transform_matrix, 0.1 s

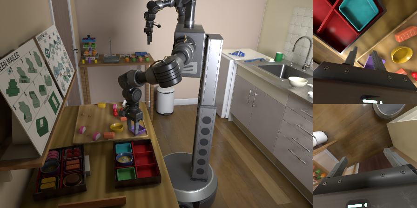R 364 -482 349, 0 0 -100, 0 100 0, 110. L 312 508 80, 0 0 -100, 79 -62 0, 43. Base. Camera 79 1567 753, 9 -90 -43, -99 -11 2
right matrix: -1.000 0.000 0.001 0.364 0.000 1.000 -0.001 -0.482 -0.001 -0.001 -1.000 0.349; gripper: 0.110
left matrix: 0.615 0.788 0.003 0.312 0.788 -0.615 0.005 0.508 0.006 0.000 -1.000 0.080; gripper: 0.043
base: 0.000 0.000 0.000

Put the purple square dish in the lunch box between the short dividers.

right matrix: -1.000 0.000 0.000 0.365 0.000 1.000 0.000 -0.483 0.000 0.000 -1.000 0.348
left matrix: 0.662 0.750 -0.001 0.312 0.750 -0.662 0.000 0.453 -0.001 -0.001 -1.000 0.073
